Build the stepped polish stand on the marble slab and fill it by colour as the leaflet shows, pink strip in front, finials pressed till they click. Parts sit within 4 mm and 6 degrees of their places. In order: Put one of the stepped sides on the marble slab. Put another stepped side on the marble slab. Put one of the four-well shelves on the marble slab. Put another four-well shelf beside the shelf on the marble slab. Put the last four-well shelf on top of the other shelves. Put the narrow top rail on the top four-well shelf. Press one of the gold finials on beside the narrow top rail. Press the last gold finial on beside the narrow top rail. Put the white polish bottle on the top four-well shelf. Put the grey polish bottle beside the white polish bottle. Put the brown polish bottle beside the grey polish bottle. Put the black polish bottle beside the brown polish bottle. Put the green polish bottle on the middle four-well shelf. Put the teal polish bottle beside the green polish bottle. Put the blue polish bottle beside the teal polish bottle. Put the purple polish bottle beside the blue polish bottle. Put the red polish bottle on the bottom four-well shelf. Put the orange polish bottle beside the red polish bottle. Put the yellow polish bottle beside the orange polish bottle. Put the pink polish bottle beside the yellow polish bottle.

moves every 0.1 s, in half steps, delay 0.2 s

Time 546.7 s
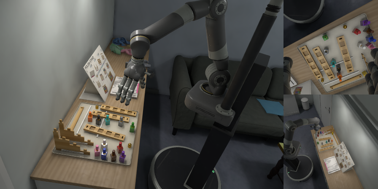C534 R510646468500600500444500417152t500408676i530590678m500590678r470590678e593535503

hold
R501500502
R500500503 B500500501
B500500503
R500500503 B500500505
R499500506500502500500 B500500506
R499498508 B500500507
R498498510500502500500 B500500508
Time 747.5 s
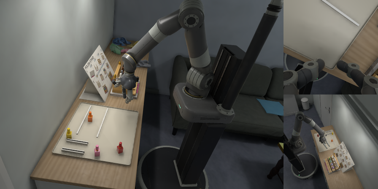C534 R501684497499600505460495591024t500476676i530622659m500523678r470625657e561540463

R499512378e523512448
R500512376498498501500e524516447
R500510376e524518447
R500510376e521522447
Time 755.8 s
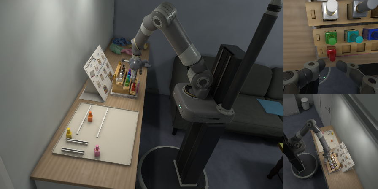C534 R510682570501600506520494598022t500476676i530610669m500522678r470607670e539549493

R426504403499506498500r500511492
R425516401499506498500i500508493
R425518401498506501500i500505496r500502498e481528435
R427520400498506501500e484530439
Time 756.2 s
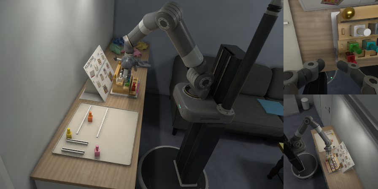C534 R493679547503600505524494597024t500476676i530622659m500523678r470624658e538551479

R428520401498506501500e486530444
R426518403498506501500r500503497
R426516403500506503500i500502498
R428518401500506503500
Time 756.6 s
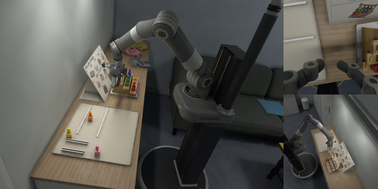C534 R477683525502600505529495596024t500476676i530623659m500523678r470622659e534559465

R428518401498506501500
R426518403498506501500
R428520404498504501500
R437528412498504501500
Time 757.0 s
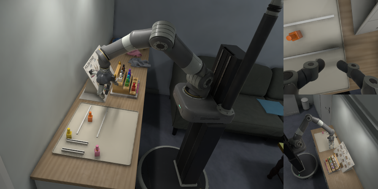C534 R460687503502600505534495594024t500476676i530623659m500523678r470622659e531568455

R446536428
R466540458500502503500
R486538483
R497524497
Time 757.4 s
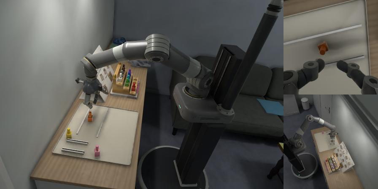C534 R449693488503600505536495593024t500476676i530623659m500523678r470622659e527579449

hold
hold
hold
hold
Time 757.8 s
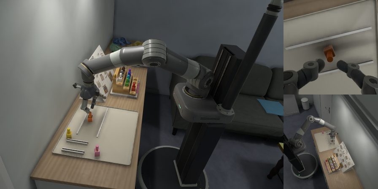C534 R448697487502600504536495593024t500476676i530623659m500523678r470622659e526580449

R500518500
R500536500
R498540501
R498534501
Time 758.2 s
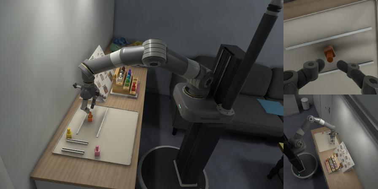C534 R448701487502600504536495593024t500476676i530623659m500523678r470622659e525582449

R501518502500502500500
hold
R500500500500500500500
R500500500
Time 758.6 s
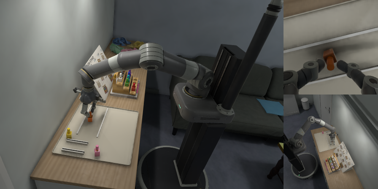C534 R448706487502600504537495593024t500476676i530623659m500523678r470622659e523585449

Rt500504500i500502498m500496500r500503498
Rm500495500
R500502500t500504500m500495500
Rt500504500m500495500
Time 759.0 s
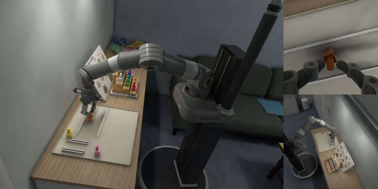C534 R448706487502600504537495593019t500478676i530623659m500520678r470623658e523585449

Rt500504500m500495500
Rt500504500m500495500
Rt500502499i500502498m500496498
Rt500507497i500499501m500488495r500495505
R501498502t500512495i500495504m500480491r500493506
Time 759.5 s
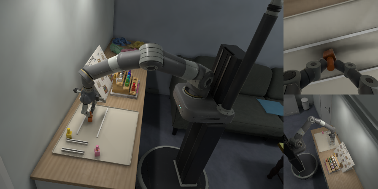C534 R448706487502600504537495593012t500481676i530622659m500516679r470625657e523585449

R501480502t500513494i500492506m500479490r500493506
R501456502t500514494i500491507m500479490r500490508
R509430514i500492506r500493505
R518416529500502500500i500492505m500479491r500495503e526448507
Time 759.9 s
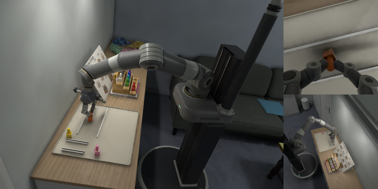C534 R448703487502600504537495593009t500482675i530616664m500514678r470615665e525582449

R538426557i500494504e527446517
R553448578499502498500i500495503r500501499e521448529
R561464595499504498500i500494503r500503498
R562472599
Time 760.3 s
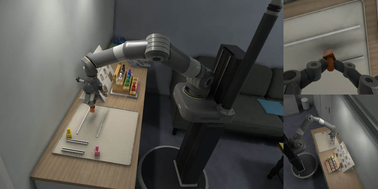C534 R454687496501600504538495592009t500482675i530607670m500514678r470604673e530570453

R564476598502504499500
R564476598502504499500i500495502
R564476598502504499500i500495503
R564476598500504497500t500513495i500494503
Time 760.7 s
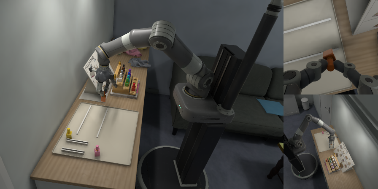C534 R468681518501600504541496591009t500482675i530601673m500514678r470604673e534561463

R565474596499504498500
R564474598500504500500
R565476596502504499500
R562476596502504499500
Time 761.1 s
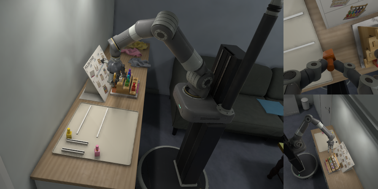C534 R485675542501600503543496590009t500482675i530595676m500514678r470604673e536554474

R562476596502504499500
R564478598500504500500
R564488598500504500500
R562504596502504499500
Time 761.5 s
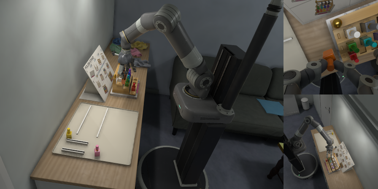C534 R499670564502600504546496589009t500482675i530595676m500514678r470604673e538550487

R558534587502504499500
R549562573500504500500e467536560
R534584552e460544553
R518590529503502500500
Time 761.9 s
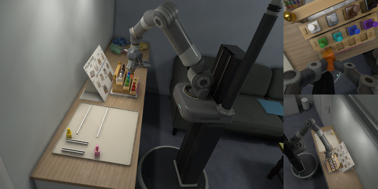C534 R510675581502600503548496587009t500482675i530595676m500514678r470604673e534555501

R509574511503502500500
R504550502
R502524499
hold
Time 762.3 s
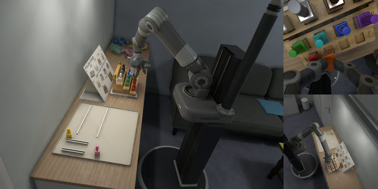C534 R514693588502600503549496587009t500482675i530595676m500514678r470604673e527563509

hold
hold
R497506500502502499500
R496512498502502496500
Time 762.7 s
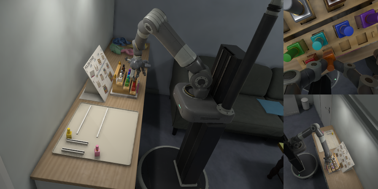C534 R514694587502600504549496587009t500482675i530595676m500514678r470604673e527563509

R497514497
R499512498
R501512502
R500512500
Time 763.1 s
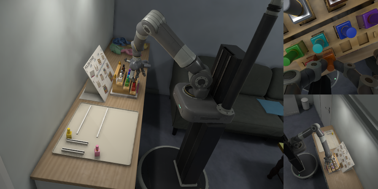C534 R514696587504600505550494586009t500482675i530595676m500514678r470604673e525565508

R499508498
hold
hold
Rt500507498m500489496r500502499
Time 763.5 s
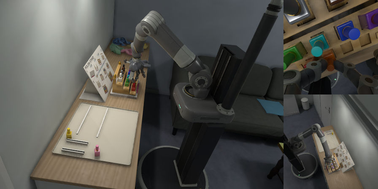C534 R514698587504600505550494586009t500482675i530595676m500514678r470604673e525566509

R500498500t500501500m500499500r500501500
Rt500498500m500501500
R500494500t500497500m500503500
R500480500t500496499m500503499
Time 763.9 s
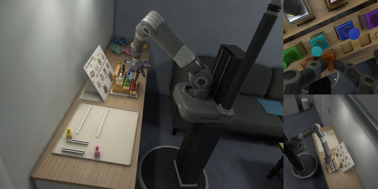C534 R514698587504600505550494586013t500480676i530595676m500516678r470604673e525566509

R499462496t500495500i500508496m500506500r500506496
R491440482t500497500i500517491m500505500r500508495
R480428465501500502500i500519489r500514490
R460446435i500516489r500510493
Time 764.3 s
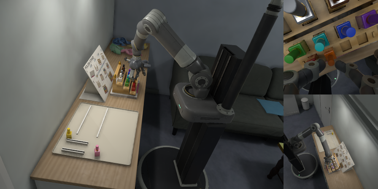C534 R513690586504600505550494586021t500476675i530602673m500521678r470607671e528561505

R444476412501498502500i500512491r500513489
R437498399501498502500i500511491r500506495
R435506398500498503500r500505496
R438510398500498503500r500508493
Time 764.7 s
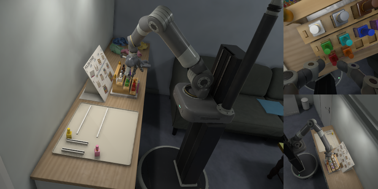C534 R500683565501600507549494587023t500476675i530622660m500522678r470618663e532556490

R438510398501498504500r500505496
R438510398i500501499r500504496
R438510398501498504500r500501499
R437510399501498504500e504518432
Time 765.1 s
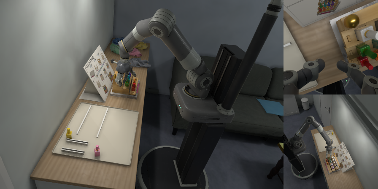C534 R486685542499600508549494587023t500476675i530624657m500522678r470624658e533557474

R437510399501498504500
R438510398501498504500
R439510400501498504500
R438510398501498504500
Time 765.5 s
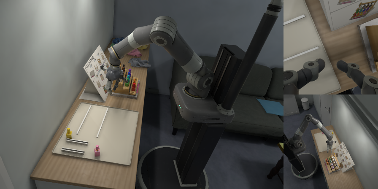C534 R474687523496600509548494588023t500476675i530625657m500522678r470625657e534562460

R437510399501498504500
R437510399501498504500
R439510400501498504500
R439510400501498507500
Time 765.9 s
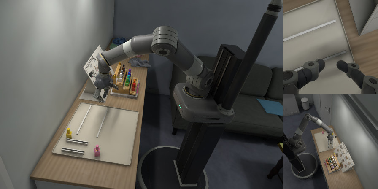C534 R458690497493599510547494588023t500476675i530625657m500522678r470625657e535569448

R438510398501496507500
R438508398
R437508399501498504500
R438510401501498504500
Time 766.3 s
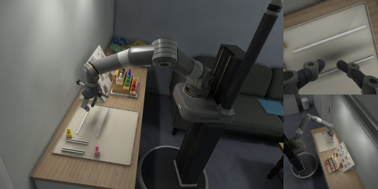C534 R446691477490599511546495589023t500476675i530625657m500522678r470625657e535578438

R438510401501498504500
R441510408
R450510419498498504500
R467516447
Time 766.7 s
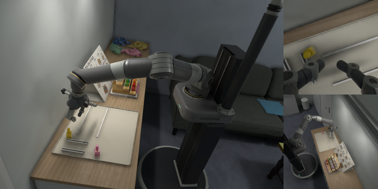C534 R432694456488599512545494589023t500476675i530625657m500522678r470625657e532590433

R483522473
R492516491
hold
hold
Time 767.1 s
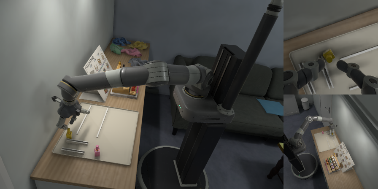C534 R427698447487598512544495589023t500476675i530625657m500522678r470625657e529597433

hold
R498518501e499516496
R497536503
R498540501
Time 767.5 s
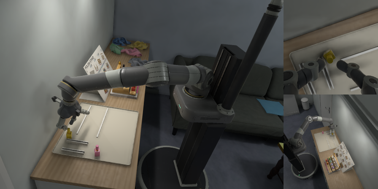C534 R427699448487598511544496590023t500476675i530625657m500522678r470625657e529598432

R500532503
R501518502
hold
hold
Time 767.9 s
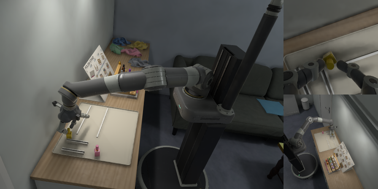C534 R427706448487598511544496590023t500476675i530625657m500522678r470625657e528602432

hold
R500502500t500504500m500495500
hold
Rm500495500
Rt500504501m500495500
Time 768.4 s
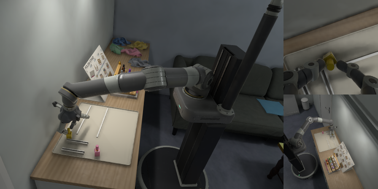C534 R427706448487598511544496590016t500479675i530625657m500519678r470625657e528602432

Rt500504501m500495500
Rt500501500m500495500
Rt500503499i500499501m500495498r500499501
R501498502t500508496i500494505m500487494r500496504
R500480500t500513494i500493506m500480490r500493506
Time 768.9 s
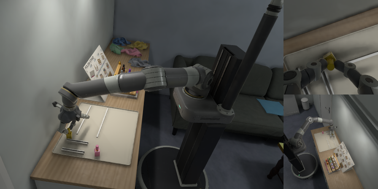C534 R427706448486598511544496590012t500480676i530625657m500516679r470625657e528602432

R501456502t500514494i500492506m500480490r500491507
R508430517t500514494i500492506m500479490r500490508
R519416533500502500500i500492506m500479491r500493505
R536428564500504500500i500492505r500497502
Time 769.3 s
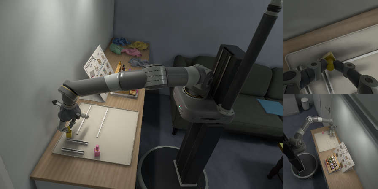C534 R428697449486598511544496590009t500482675i530616664m500514678r470612667e530596432

R549452586502504499500i500492505r500498501
R558472600502504499500i500492505r500497502
R559480601502504499500i500492505r500496502
R560484603502504499500i500492505r500496503e515452521
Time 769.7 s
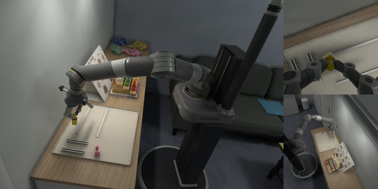C534 R436686464486598512546496589009t500482675i530607669m500514678r470609670e536580435

R559484604502504499500i500492504e511456527
R559484604500504497500r500497501e509456534
R559482604500506497500r500502498
R560482603502506499500i500497501
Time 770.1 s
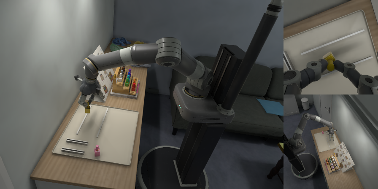C534 R449682487486598512549496587009t500482675i530598675m500514678r470605672e539569442

R560482603502506499500
R559482601t500512495m500482492
R559484604500504500500t500513495m500480491
R560484603500506500500
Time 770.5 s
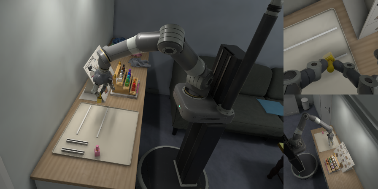C534 R463679510487598513552496585008t500482675i530594676m500514678r470601674e541560452

R560482603502506499500
R559482601502506499500
R559484601499506498500t500512496m500482492
R560484603499506498500t500513495m500480491
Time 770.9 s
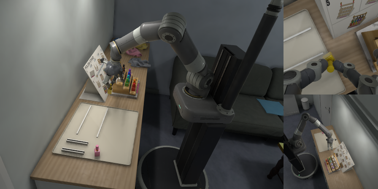C534 R476675533487598513555496583008t500482675i530594676m500514678r470601674e542553464

R559482604502506499500t500512495m500482492
R557482603t500510496m500484493
R560484603502504499500t500512495m500482492
R560484603500506500500t500513495m500480491
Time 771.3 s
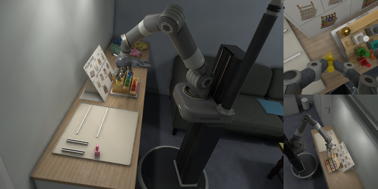C534 R491671558488598513559496581008t500482675i530594676m500514678r470601674e542549478

R559486601t500511496m500483493e492498560
R559496601502504499500t500507498i500499500m500489496r500506496e488506564
R558512600502504499500t500506498m500490496e485514571
R553540591500504500500t500508497i500501500m500488495
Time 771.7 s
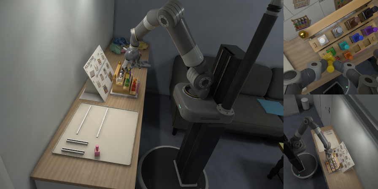C534 R503668578489598514561496579008t500482675i530594676m500514678r470601674e540548493

R544566577500504500500t500510496i500501500m500486494r500506496
R530586553503504500500t500511496m500484493
R518592529t500512495m500481492
R509576511t500514494m500479490
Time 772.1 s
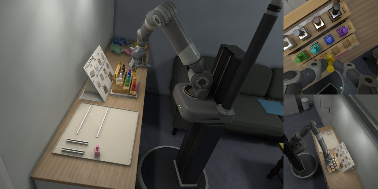C534 R514679597490599513563496577009t500482675i530595676m500514678r470602674e534556510

R504550502
R500524497
hold
R499500498t500511496m500482493
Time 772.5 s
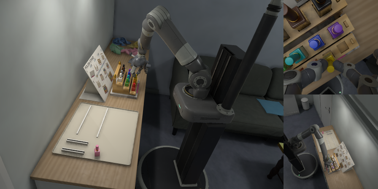C534 R516694600490598514564495577008t500483675i530595676m500514678r470602674e531561516

Rt500507498i500499500m500489496
Rt500506498m500491497
R496506501498500494500
R493512503497498490500i500501500
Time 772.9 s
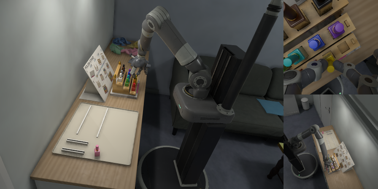C534 R515694600489598515564495577009t500482676i530594676m500514678r470602674e531561516

R493514503497498493500m500490496
R498512501
R503510500
R502512499
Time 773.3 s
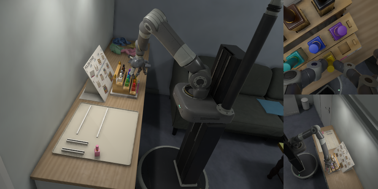C534 R514697601494599512563494578009t500482676i530595676m500514678r470602674e527566516

R500508500
hold
Rt500508497m500488495
Rt500509496m500486494
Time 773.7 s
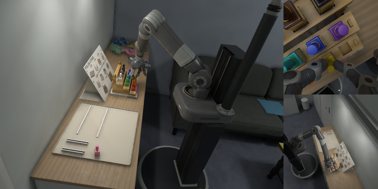C534 R514698600494599512563494578009t500482675i530595676m500514678r470602674e527566517

Rt500507497m500488495r500505497
Rt500502499m500496499r500502499
R500500500t500499500m500501500r500501500
Rt500498500m500503500r500499501
R500496500t500497500m500504500
R500480500t500496500m500504500
